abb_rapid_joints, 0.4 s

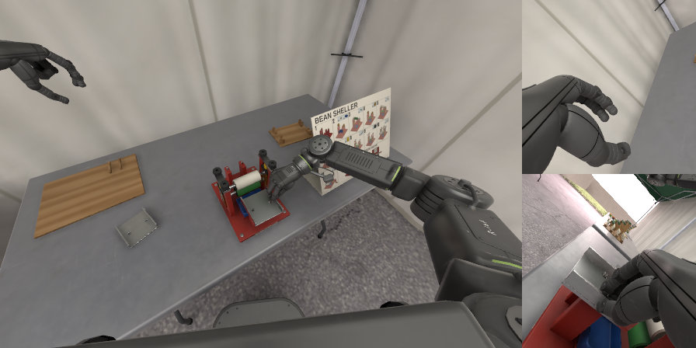R joints 60 44 -74 91 130 -69 -85, 431 -78 851, -16 37 -91, -37 84 40, 0, tips 13 35 103, 19 46 106, 5 46 106, -9 36 47, -18 35 43. L joints 139 76 -117 99 102 -55 3, 543 360 1156, 28 -11 -95, -90 32 -30, 35, tips 13 -15 104, 20 -63 106, 5 -63 105, -9 -34 55, -18 -33 50. Torso joints 666. Base. Camera 130 -6 1331, 64 -6 -77, -9 -100 0
T_ROB_R: MoveAbsJ [60.1,44.4,-74.5,91.1,129.7,-68.8,-84.6], vmax, fine, tool0;
T_ROB_R: g_MoveTo 0.0;
T_ROB_R: Set_thumb [12.9,35.4,103.3];
T_ROB_R: Set_index [19.2,45.7,105.6];
T_ROB_R: Set_middle [4.9,45.8,105.8];
T_ROB_R: Set_ring [-8.7,35.9,46.6];
T_ROB_R: Set_little [-18.3,35.4,42.7];
T_ROB_L: MoveAbsJ [139.5,75.6,-116.8,98.7,102.2,-54.9,3.4], vmax, fine, tool0;
T_ROB_L: g_MoveTo 35.0;
T_ROB_L: Set_thumb [13.3,-15.5,104.2];
T_ROB_L: Set_index [20.0,-63.0,105.5];
T_ROB_L: Set_middle [5.5,-63.1,104.9];
T_ROB_L: Set_ring [-8.7,-34.1,55.3];
T_ROB_L: Set_little [-17.7,-33.2,49.8];
Set_torso [665.5];
Set_base [0.0,0.0,0.0];

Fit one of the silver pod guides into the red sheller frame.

T_ROB_R: MoveAbsJ [60.0,44.3,-74.4,91.1,129.7,-68.8,-84.7], vmax, fine, tool0;
T_ROB_R: g_MoveTo 4.1;
T_ROB_R: Set_thumb [13.7,32.6,103.4];
T_ROB_R: Set_index [20.6,49.7,105.3];
T_ROB_R: Set_middle [5.2,49.8,105.4];
T_ROB_R: Set_ring [-9.0,35.3,47.2];
T_ROB_R: Set_little [-18.0,35.4,42.7];
T_ROB_L: g_MoveTo 34.8;
T_ROB_L: Set_thumb [13.8,-15.5,104.0];
T_ROB_L: Set_index [20.0,-62.9,105.5];
T_ROB_L: Set_middle [5.5,-63.0,104.9];
T_ROB_L: Set_ring [-8.8,-33.4,55.3];
T_ROB_L: Set_little [-18.3,-33.1,49.2];
Set_base [0.0,0.1,0.0];
